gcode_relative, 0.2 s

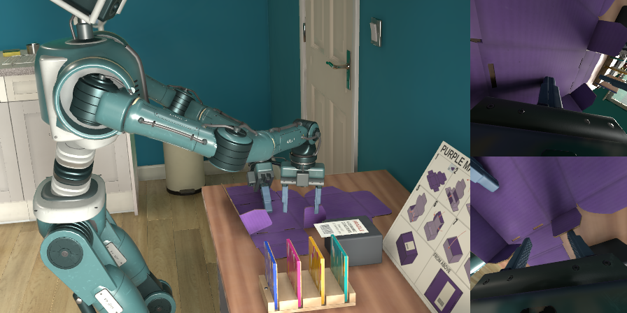R 532 -99 828, -6 2 -100, 97 -24 -6, 70. L 471 39 775, 1 -66 -75, 0 -75 66, 0. Base. Camera 152 -1653 1520, 13 94 -32, 99 -15 -5

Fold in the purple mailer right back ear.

T1 G91 G1 X-1.7 Y24.6 Z-5.6 A-0.1 B0.1 C7.2 S70.4
T2 G91 G1 X0.0 Y0.0 Z0.0 A0.0 B0.0 C0.0 S0.5
